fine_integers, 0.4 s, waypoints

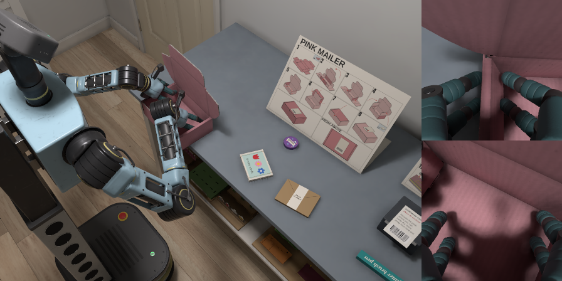R 457 -28 827, 48 24 -85, 44 -90 0, 104, tips 19 -60 131, 19 60 131, -19 58 132, -19 -56 132. L 492 107 845, 65 -6 -76, -3 -100 5, 19, tips 19 18 128, 19 -17 128, -19 -18 128, -19 17 128. Base. Camera -56 -857 1981, 36 48 -80, 76 -65 -4
45691,-2819,82658,-28274,-6557,-8124,10373,1886,-5999,13071,1857,5994,13114,-1857,5751,13193,-1857,-5590,13217,49191,10681,84480,28942,-165,10649,1884,1851,1837,12781,1857,-1667,12796,-1857,-1791,12777,-1857,1670,12767,0,0,0

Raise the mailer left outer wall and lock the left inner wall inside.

45783,-2821,81969,-28297,-6582,-8105,10428,1881,-6020,13066,1857,5980,13170,-1857,5354,13263,-1857,-5398,13297,49234,10870,84093,29414,-424,10707,2409,1851,2309,13008,1857,-2055,12987,-1857,-2082,12974,-1857,1997,12971,-2,-14,2
